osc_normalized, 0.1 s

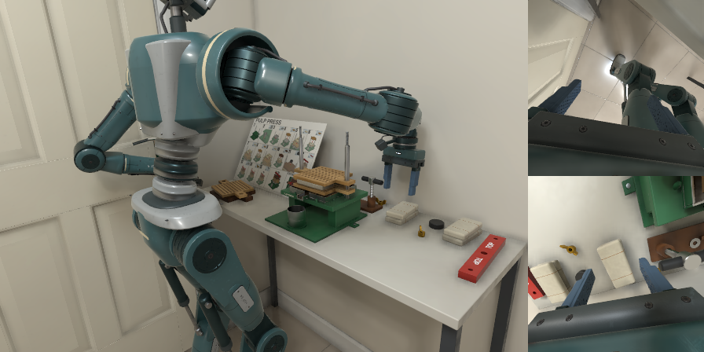R 528 -304 873, -12 0 -99, 11 99 -1, 74. L 119 270 716, -3 -11 -99, 29 -95 9, 110. Base. Camera -377 -803 1239, 59 75 -30, 77 -63 -7

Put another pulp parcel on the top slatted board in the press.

[0.043, 0.000, -0.033, -0.001, -0.032, 0.092, -0.35, 0.000, 0.000, 0.000, 0.000, 0.000, 0.000, -1.00, 0.000, 0.000, 0.000]
